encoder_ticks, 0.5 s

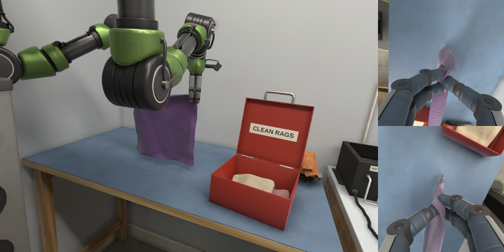R joints -3 -3 124 12 -80 163, 491 -177 288, 5 0 -100, -92 -38 -5, 0, tips 0 -6 145, 12 4 147, -12 4 148. L joints -30 -3 123 -24 -81 -144, 461 53 281, 9 -6 -99, 98 16 8, 0, tips 0 11 145, 12 -3 146, -12 -1 146. Torso joints 796. Base. Camera -257 -481 397, 89 38 -25, 41 -91 7
2014,2018,3461,2189,1134,3901,0,0,-6,145,12,4,147,-12,4,148,1706,2010,3448,1772,1125,409,0,0,11,145,12,-3,146,-12,-1,146,796,0,0,2048

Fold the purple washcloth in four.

2036,1821,3607,2206,1178,3870,0,0,20,130,12,-17,135,-12,-20,135,1551,1863,3534,1683,1108,560,0,0,-12,131,12,15,136,-12,18,136,796,0,0,2048
